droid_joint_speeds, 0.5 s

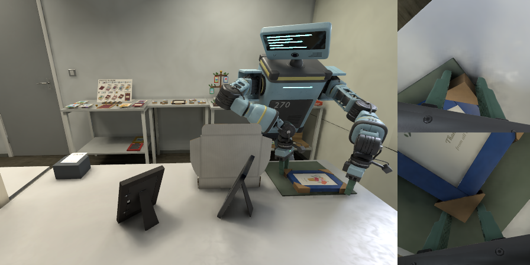R joints 115 38 -117 112 75 -61 37, 441 -164 26, 5 6 -100, 66 -75 -1, 40. L joints 98 0 -84 39 79 -80 80, 615 38 22, -6 -5 -100, 65 -76 0, 40. Torso joints 411. Base. Camera 1326 -647 536, -94 7 -32, 8 100 0

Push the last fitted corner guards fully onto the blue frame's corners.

[0.00, 0.00, 0.00, 0.00, 0.00, 0.00, 0.00, 0.64, 0.00, 0.00, 0.00, 0.00, 0.00, 0.00, 0.00, 0.64, 0.000, 0.000, 0.000, 0.000]
